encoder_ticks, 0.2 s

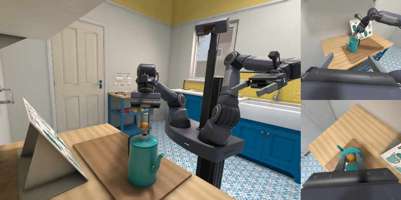R joints -15 65 60 58 117 -66 2, 557 208 224, 26 48 -84, 88 -48 0, 31. L joints 51 -42 -24 118 43 87 79, 207 355 359, 86 -29 -43, -34 -94 -5, 110. Torso joints 504. Base. Camera 803 647 409, -51 -84 -18, -86 51 5
1877,2793,2733,2703,3377,1303,2072,31,2631,1575,1780,3394,2541,3037,2943,110,504,0,0,2048

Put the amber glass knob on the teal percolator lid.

1879,2794,2732,2707,3376,1306,2074,27,2630,1575,1780,3394,2541,3037,2943,110,504,0,0,2048
